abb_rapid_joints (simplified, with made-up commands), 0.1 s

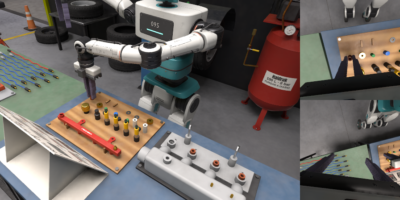R joints 163 74 -134 97 -70 115 -145, 350 -460 307, 0 0 -100, 26 97 0, 128. L joints 85 -13 -90 60 85 -88 81, 454 -130 45, 0 0 -100, -14 99 0, 19. Torso joints 388. Base. Camera 897 636 651, -61 -53 -60, -67 74 4
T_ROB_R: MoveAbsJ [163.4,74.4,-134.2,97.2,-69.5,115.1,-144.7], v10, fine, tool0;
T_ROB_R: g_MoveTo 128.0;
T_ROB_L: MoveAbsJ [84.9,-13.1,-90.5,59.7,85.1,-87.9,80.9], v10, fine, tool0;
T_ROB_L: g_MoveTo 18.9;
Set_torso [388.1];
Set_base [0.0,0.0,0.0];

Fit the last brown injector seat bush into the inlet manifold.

T_ROB_R: MoveAbsJ [163.4,74.2,-134.1,97.0,-69.4,115.2,-144.7], v20, fine, tool0;
T_ROB_L: MoveAbsJ [88.6,-6.3,-89.7,69.0,88.5,-89.9,83.3], v400, fine, tool0;
T_ROB_L: g_MoveTo 0.0;
Set_torso [386.8];
